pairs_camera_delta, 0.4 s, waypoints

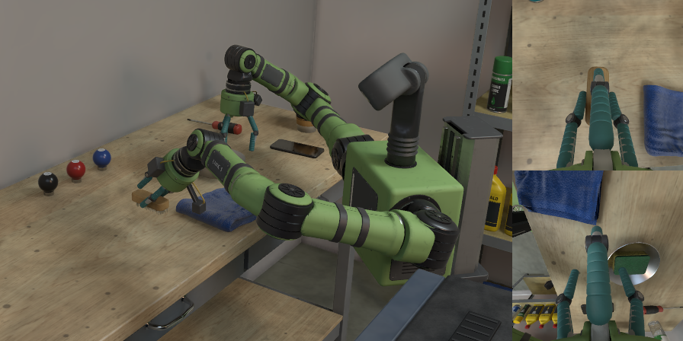R -59 -61 2074, -9 94 31, -100 -9 -3, 82. L -242 54 1820, -60 46 65, 23 -68 70, 42. Camera 894, 4 -92 -40

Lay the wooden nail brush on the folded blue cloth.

R: position x=+0 y=+0 z=+0 | L: position x=+142 y=-36 z=+111 rotation rx=-0.4 ry=+4.5 rz=+2.0 grip=-10
